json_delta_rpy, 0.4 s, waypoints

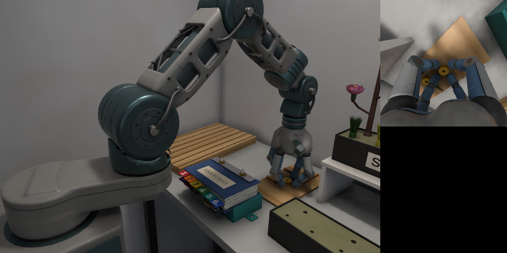R 643 -87 27, 0 0 -100, 0 100 0, 33, tips 0 -26 157, 26 0 157, 0 26 157, -26 0 157. Base. Camera 5 -503 471, 55 75 -37, 80 -60 -2

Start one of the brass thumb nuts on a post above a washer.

{"arm": {"position": {"x": 0.1, "y": -0.1, "z": 0.2}, "rotation": {"roll": -0.1, "pitch": -0.2, "yaw": 0.0}, "grip": 0.10, "thumb": {"thumb_x": 0.0, "thumb_y": 9.0, "thumb_z": 0.0}, "index": {"index_x": -6.9, "index_y": 0.0, "index_z": 0.0}, "middle": {"middle_x": 0.0, "middle_y": -8.6, "middle_z": 0.1}, "ring": {"ring_x": 8.6, "ring_y": 0.0, "ring_z": 0.0}}, "base": {"forward": 0.3, "left": 0.0, "turn_left": 0.0}}
